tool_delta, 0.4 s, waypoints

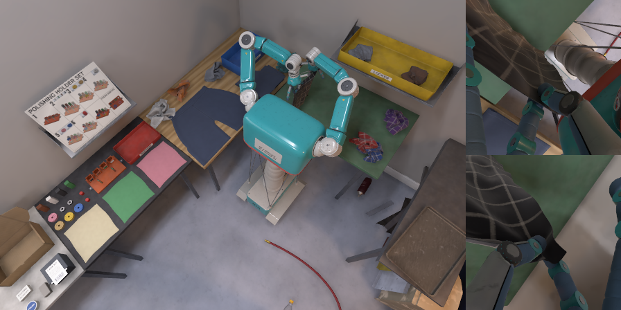R 431 1264 1236, 27 89 37, 76 -43 49, 0, tips 0 -6 124, 75 0 122, 0 6 124, -76 0 122. L 285 1263 1066, 16 98 -12, 74 -20 -64, 0, tips 0 2 125, 82 0 119, 0 -6 128, -75 0 122. Base. Camera 2350, -7 89 45, 100 8 0

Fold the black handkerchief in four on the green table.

R495501502500500500500t500515491i500500500m500481488r500500500 L500504504500499500500t500484490i503500499m500526485r500500500
